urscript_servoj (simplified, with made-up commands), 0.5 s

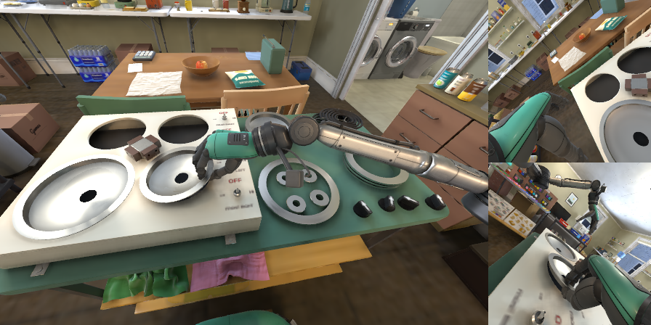R joints 78 56 -72 121 105 -34 -35, 452 11 883, 11 45 -88, 13 88 46, 1, tips 17 39 123, 21 56 126, 7 54 125, -12 58 121, -28 51 109. L joints 89 82 -47 109 81 -84 25, 517 380 1024, 0 0 -100, -100 0 0, 96, tips 15 12 123, 21 -106 124, 4 -106 125, -13 -107 122, -28 -104 102. Torso joints 156. Base. Head -10 33. Camera 192 -15 1194, 67 -14 -73, -17 -98 4
right: servoj([1.3682, 0.9733, -1.2526, 2.1045, 1.8318, -0.5933, -0.6047])
right: rq_move(252)
right: set_thumb([0.017, 0.039, 0.123])
right: set_index([0.021, 0.056, 0.126])
right: set_middle([0.007, 0.054, 0.125])
right: set_ring([-0.012, 0.058, 0.121])
right: set_little([-0.028, 0.051, 0.109])
left: servoj([1.5561, 1.4333, -0.8245, 1.9101, 1.4184, -1.4656, 0.4405])
left: rq_move(0)
left: set_thumb([0.015, 0.012, 0.123])
left: set_index([0.021, -0.106, 0.124])
left: set_middle([0.004, -0.106, 0.125])
left: set_ring([-0.013, -0.107, 0.122])
left: set_little([-0.028, -0.104, 0.102])
set_torso([0.156])
set_base([0.000, 0.000, 0.0000])
set_head([-0.1735, 0.5757])

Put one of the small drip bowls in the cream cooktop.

right: servoj([1.3657, 0.9738, -1.2516, 2.1032, 1.8351, -0.5925, -0.6097])
right: rq_move(171)
right: set_thumb([0.015, 0.019, 0.124])
right: set_index([0.021, 0.067, 0.125])
right: set_middle([0.005, 0.066, 0.125])
right: set_ring([-0.012, 0.067, 0.121])
right: set_little([-0.027, 0.066, 0.109])
left: servoj([1.5568, 1.4306, -0.8247, 1.9087, 1.4168, -1.4672, 0.4408])
set_base([0.000, 0.000, 0.0001])
